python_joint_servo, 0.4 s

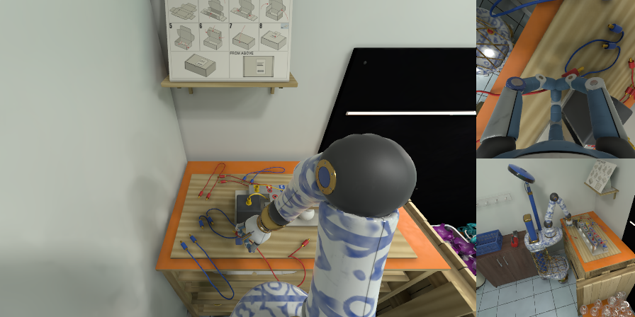R joints -2 15 5 144 67 22 -64, 372 125 929, 15 38 -91, 98 8 20, 0, tips 0 -6 135, 5 4 134, -7 5 135. Torso joints 573. Base. Head 0 40. Camera 26 151 1607, 76 0 -65, 0 -100 0
arm.servo_j([-0.029, 0.270, 0.086, 2.507, 1.166, 0.379, -1.118])
arm.gripper.move(0.000)
arm.move_thumb(0.000, -0.006, 0.135)
arm.move_index(0.005, 0.004, 0.134)
arm.move_middle(-0.007, 0.005, 0.135)
torso.move(0.573)
base.move(0.000, 0.000, 0.000)
head.move(0.002, 0.701)

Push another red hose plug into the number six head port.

arm.servo_j([-0.223, 0.018, -0.077, 2.340, 0.465, 0.670, -0.168])
arm.move_thumb(0.000, 0.004, 0.127)
arm.move_index(-0.005, -0.003, 0.125)
arm.move_middle(0.005, -0.003, 0.125)
